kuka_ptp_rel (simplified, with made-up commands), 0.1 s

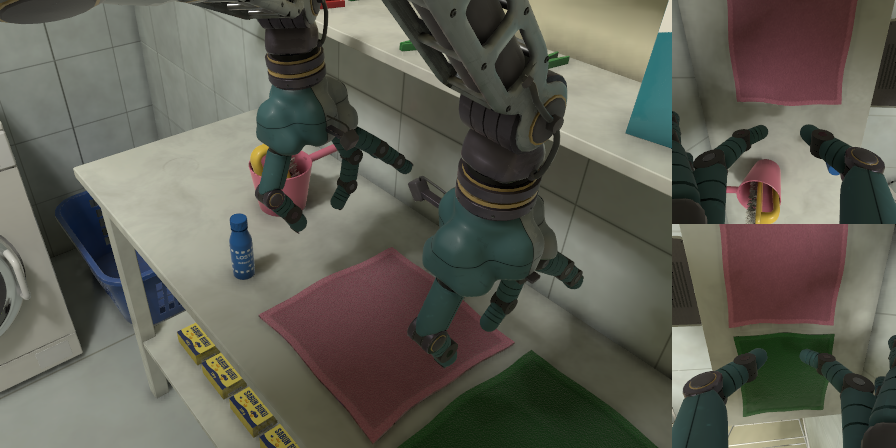R joints -9 55 -19 84 -3 37 0, 811 -199 156, 10 5 -99, 100 -1 10, 56, tips 0 -44 232, 37 164 206, 0 40 234, -37 164 206. L joints -39 86 -79 82 -105 -63 140, 824 150 158, 11 -5 -99, -99 1 -11, 55, tips 0 43 232, 37 -164 206, 0 -40 234, -37 -164 206. Torso joints 212. Camera 321 -528 753, 50 63 -60, 79 -62 1

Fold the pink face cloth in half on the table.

R: PTP_REL {A1 0.11, A2 1.66, A3 0.32, A4 -1.58, A5 0.27, A6 0.60, A7 0.36}
R: GRIP(56.1)
L: PTP_REL {A1 0.41, A2 1.05, A3 0.45, A4 -1.36, A5 -0.15, A6 0.09, A7 1.21}
L: GRIP(55.4)
